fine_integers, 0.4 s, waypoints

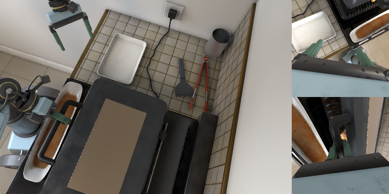R 424 -170 128, 64 -17 -75, 72 -20 67, 18. L 423 130 172, 30 -43 -85, -81 -59 1, 106. Camera 646 -389 883, 6 40 -92, 100 4 8
42360,-16954,12786,19928,15176,5866,1838,42298,13027,17181,24932,-12707,6983,10579

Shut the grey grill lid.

42733,-17033,14545,19850,15126,5914,110,42374,12999,17147,24935,-12707,6970,10579
